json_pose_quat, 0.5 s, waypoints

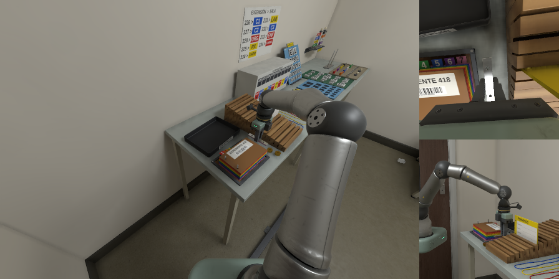R 628 -102 48, 0 0 -100, 68 -73 0, 17. Base. Head 0 42. Camera 17 150 588, 74 0 -67, 0 -100 0
{"arm": {"position": [0.628, -0.102, 0.048], "rotation": [0.001, 0.930, 0.367, -0.003], "gripper": 0.017}, "base": [0.000, 0.000, 0.000], "head": [-0.001, 0.732]}

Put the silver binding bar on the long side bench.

{"arm": {"position": [0.635, -0.106, 0.014], "rotation": [0.002, 0.930, 0.367, 0.000], "gripper": 0.036}}
